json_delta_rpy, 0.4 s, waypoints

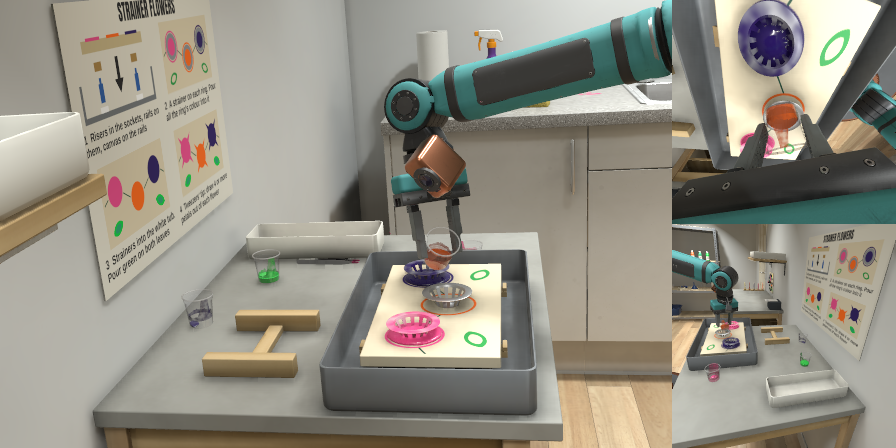R 514 -150 135, -10 27 -96, -94 -33 0, 47. Camera 542 1062 550, 10 -95 -29, -99 -8 -8

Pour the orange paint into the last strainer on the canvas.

{"arm": {"position": {"x": 2.8, "y": 3.3, "z": -9.1}, "rotation": {"roll": -0.2, "pitch": -0.2, "yaw": 0.3}, "grip": 0.40}}
